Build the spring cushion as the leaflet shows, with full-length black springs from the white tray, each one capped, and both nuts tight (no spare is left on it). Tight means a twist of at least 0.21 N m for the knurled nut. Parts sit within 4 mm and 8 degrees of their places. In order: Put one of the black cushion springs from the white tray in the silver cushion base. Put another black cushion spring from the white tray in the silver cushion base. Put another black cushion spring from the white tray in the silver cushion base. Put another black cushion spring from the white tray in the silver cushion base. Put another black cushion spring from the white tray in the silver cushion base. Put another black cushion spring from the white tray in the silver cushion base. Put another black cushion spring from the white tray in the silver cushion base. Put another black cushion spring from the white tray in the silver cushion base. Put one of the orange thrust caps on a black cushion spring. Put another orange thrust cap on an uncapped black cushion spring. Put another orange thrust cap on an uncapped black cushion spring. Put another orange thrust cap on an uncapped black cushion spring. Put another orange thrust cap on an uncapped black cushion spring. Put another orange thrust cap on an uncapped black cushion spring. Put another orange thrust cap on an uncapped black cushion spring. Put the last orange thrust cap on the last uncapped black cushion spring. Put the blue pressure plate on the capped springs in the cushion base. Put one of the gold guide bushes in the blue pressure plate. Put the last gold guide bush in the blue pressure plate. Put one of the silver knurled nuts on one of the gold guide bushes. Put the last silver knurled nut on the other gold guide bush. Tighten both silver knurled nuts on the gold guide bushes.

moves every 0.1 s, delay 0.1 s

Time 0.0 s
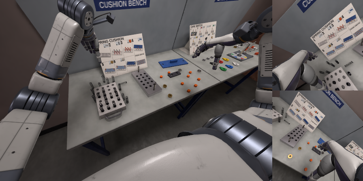C550 R585564350500600500459500591096t515488623i521606624m504606625r487607622l472604602e623579286 L448563363500600500541500409096t515512623i521394624m504394625r487393622l472396602e417566289

hold
R500497500 L500497500
R500490500e500490500 L500490500e500490500
R500481500e500481500 L500481500e500481500
R500475500e500475500 L500475500e500475500
R500476499e500476500 L500476499e500476500
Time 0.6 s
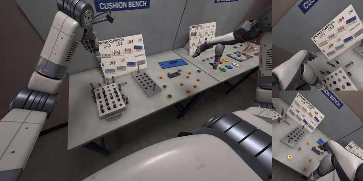C550 R585564350500600500459500591096t515488623i521606624m504606625r487607622l472604602e623577286 L448562363500600500541500409096t515512623i521394624m504394625r487393622l472396602e417564289

R500480500e500480499 L500480500e500480500
R500489500 L500489500e500488500
hold
hold
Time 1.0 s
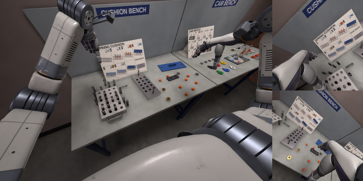C550 R585564350500600500459500591096t515488623i521606624m504606625r487607622l472604602e623579286 L448563363500600500541500409096t515512623i521394624m504394625r487393622l472396602e417566289

hold
hold
hold
B500498498
B500488489
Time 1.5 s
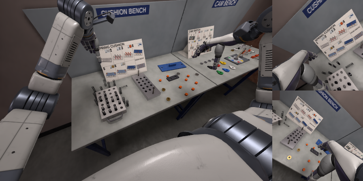C550 R585564350500600500459500591096t515488623i521606624m504606625r487607622l472604602e623579286 L448563363500600500541500409096t515512623i521394624m504394625r487393622l472396602e417566289

B500474474
B501458459
B502446448
B504440442
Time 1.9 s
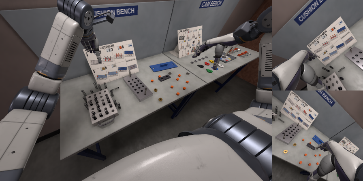C550 R585564350500600500459500591096t515488623i521606624m504606625r487607622l472604602e624579286 L448563363501600500541500409096t515512623i521394624m504394625r487393622l472396602e418566289

B506439440
B508444445
B509455455
B508468467
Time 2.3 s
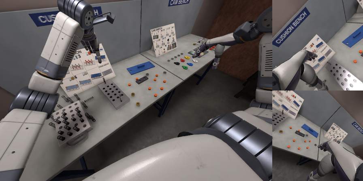C550 R585564350499600500459500591096t515488623i521606624m504606625r487607622l472604602e622579285 L447563362499600500541500409096t515512623i521394624m504394625r487393622l472396602e416565288

B505483482
hold
hold
hold
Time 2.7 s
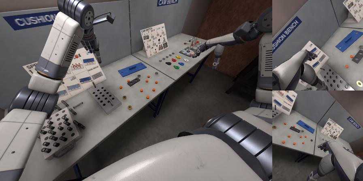C550 R585564350500600500459500591096t515488623i521606624m504606625r487607622l472604602e623579285 L448563363500600500541500409096t515512623i521394624m504394625r487393622l472396602e417565289

hold
hold
hold
hold
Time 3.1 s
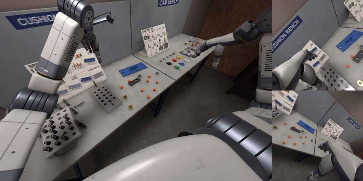C550 R585564350500600500459500591096t515488623i521606624m504606625r487607622l472604602e623579285 L448563363500600500541500409096t515512623i521394624m504394625r487393622l472396602e416566289

hold
hold
hold
hold
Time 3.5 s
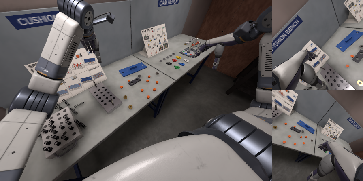C550 R585564350500600500459500591096t515488623i521606624m504606625r487607622l472604602e623579286 L448563363500600500541500409096t515512623i521394624m504394625r487393622l472396602e417566289

hold
Lr500503501
Li501500500m501500500r500525500l501510505
Li502500500m502500500r501555484l504540505
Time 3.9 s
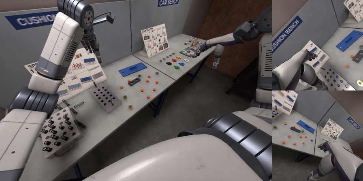C550 R585564350500600500459500591096t515488623i521606624m504606625r487607622l472604602e623579286 L448563363500600500541500409096t515512623i521394624m504394625r487401623l472398603e417566289

Li502500500r502558458l507562483
Lr502537446l506551456
Lr501512463l503523457
Lr501501485l500502474
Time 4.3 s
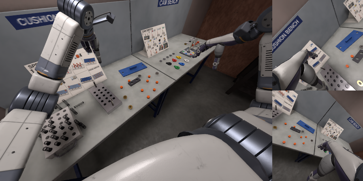C550 R585564350500600500459500591096t515488623i521606624m504606625r487607622l472604602e623579286 L448563363500600500541500409096t515512623i523394624m506394625r490460570l479462569e417566289

Ll500500494
Lr500500499l501500498
Rr500498500 Lr500500499l501500498
Ri501500500m501500500r500475500l501490505 Ll501500498
Ri502500500m502500500r501445484l504460505 Ll500500499
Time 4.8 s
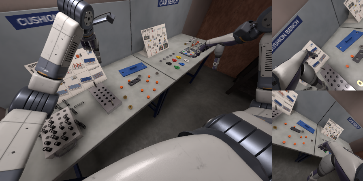C550 R585564350500600500459500591096t515488623i521606624m504606625r487599622l472602603e623579286 L448563363500600500541500409096t515512623i523394624m506394625r490460566l479462560e417566289

Ri502500500r502441458l507438483 Ll500499499
Rr502463446l506449456
Rr501488463l503477457
Rl500498474
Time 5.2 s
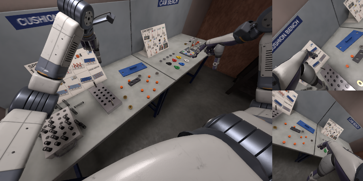C550 R585564350500600500459500591096t515488623i523606624m506606625r490540570l479538569e623579286 L448563363500600500541500409096t515512623i523394624m506394625r490460566l479461559e417566289

Rr500501497l500500494
Rr500501499l501500498 L498502498500501500500t500494501i500509501m500507500
Rl501500498 L488510488500503500500t500488501i500515501m500512500e478507490
L477519477500506500500t500488501i501514500m500512500e457510479
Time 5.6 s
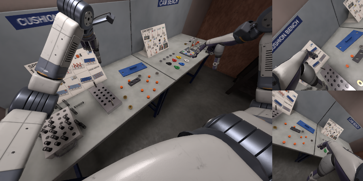C550 R585564350500600500459500591096t515488623i523606624m506606625r490541567l479538561e623579285 L446564361500600500540500408089t515506624i523404626m506401625r490460566l479461559e414567288

L467527468500508500500t500487500i501511500m500512500e440510467
L463530463500510499500t500488500i500512500m500512500e441514461
L462532462499511499500t500487500i500513500m500512500
L463532461499511499500t500488500i500512500m500512500
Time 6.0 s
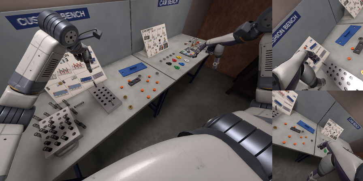C550 R585564350500600500459500591096t515488623i523606624m506606625r490541566l479539560e623579286 L434574349500600501528501404057t515490624i524420625m506416625r490460566l479461559e394572274

L464532462499510500500t500489500i500512500m500512500
L463532462500510500500t500490500i500505500m500512500
L462532462500510500500t500491500i500505500m500505500
L462532462500510500500t500497500i500503500m500505500
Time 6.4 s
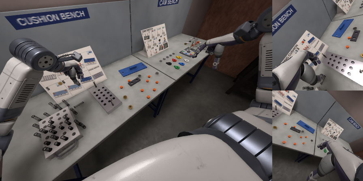C550 R585564350500600500459500591096t515488623i523606624m506606625r490541566l479539560e623579285 L420586334500600501515501401032t515477624i524430625m506430625r490460566l479461559e380583255

L463532462499510500500t500497500i500503500m500503500
L463532462499511500500t500497499m500503499
L463531463499511499500t501487497i499507499m500506498r500500498l500500498e483511436
L463532463500510499500t500496499i500503499m500502499r500500499l500501500e486506434
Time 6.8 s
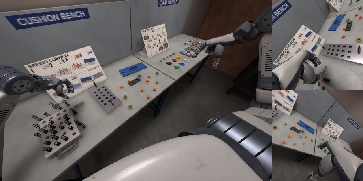C550 R585564350500600500459500591096t515488623i523606624m506606625r490541566l479539560e623579285 L405599320500600500501500400022t515472623i524434625m506434624r490460566l479461559e371589231

L463532463500510500500t501491498i499505499m500505499r500500498l500500498
L463532463500510500500t499505502i500496501m500498502r500500501l500500501
L463532463500510500500m500497501
L464533464500509500500
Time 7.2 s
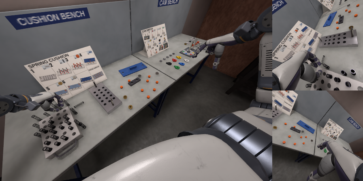C550 R585564350500600500459500591096t515488623i523606624m506606625r490541566l479539560e623579286 L391611306500600500488500401021t515470624i523434625m506435625r490460565l479461559e367586206

L468529467500509500500
L473525472500507500500t500501500
L480519480500505500500
L487514488500503500500
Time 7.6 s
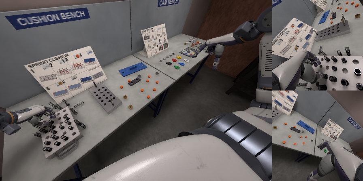C550 R585564350500600500459500591096t515488623i523606624m506606625r490541566l479539560e623579286 L381620295500600500479500402024t515473624i523433626m506433625r490460566l478461559e366578191

L493507494
hold
hold
L501500500
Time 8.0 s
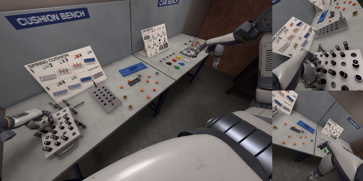C550 R585564350500600500459500591096t515488623i523606624m506606625r490541566l479539560e623579286 L379622294500600500477500403024t515473624i523433626m506433625r490460566l478461559e366577189

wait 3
L499505499
L498511498499501500500
L498514498
L499512500t500495500i500506500m500504500
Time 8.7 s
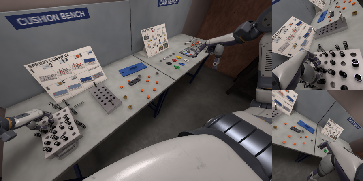C550 R585564350500600500459500591096t515488623i523606624m506606625r490541566l479539560e623579286 L378625293500600500477500403024t515473624i523433626m506433625r490460566l478461559e366577189

L499509500
L500507500t500495500i500506500m500504500
L500504500t500495500i500506500m500504500
Lt500496500i500506500m500504500
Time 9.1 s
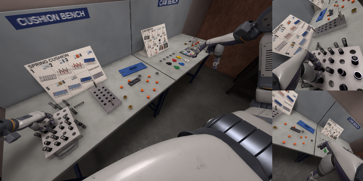C550 R585564350500600500459500591096t515488623i523606624m506606625r490541566l479539560e623579286 L378628293500600499477499403014t515468624i523439626m506437625r490460566l478461559e367579189

Li500503499m500504500
Lt500500499i500501499m500504500
Lm500502500
Lt501492498i499506499m500501499
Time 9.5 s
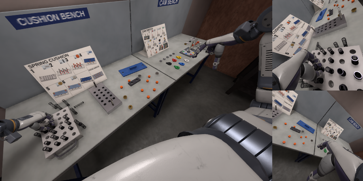C550 R585564350500600500459500591096t515488623i523606624m506606625r490541566l479539560e623579286 L378628293500600500477499403011t515468625i524442626m506441625r490460566l478461559e366579189

Lt501487497i499507498m500502498r500500497l501500497
Lt501487497i499507498m500503498
Li499507498m500504498r500500497
L500491500m500505498r500500497l501500498
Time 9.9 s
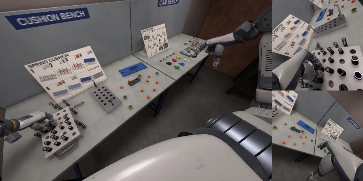C550 R585564350500600500459500591096t515488623i523606624m506606625r490541566l479539560e623579286 L378628293500600500477499403009t514465624i524442626m506441625r490460563l479461557e366579189

L500473500i498508497l501500498
L503458505t502489497r500500497l500500498
L508452514500500499500t502490497m500504498r500500497l500500498
L517461527498501498500
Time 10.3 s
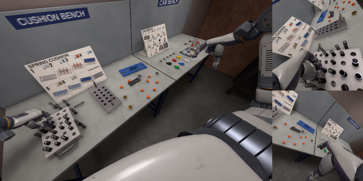C550 R585564350500600500459500591096t515488623i523606624m506606625r490541566l479539560e623579286 L379618294500600500477500403008t514465624i524443626m506441625r490460560l479461554e365577192

L524478541497502498500t502489497r500499498l500499498
L530493551496503498500
L532501555496502498500
L533503554497502498500m500503499r499499499l500499499
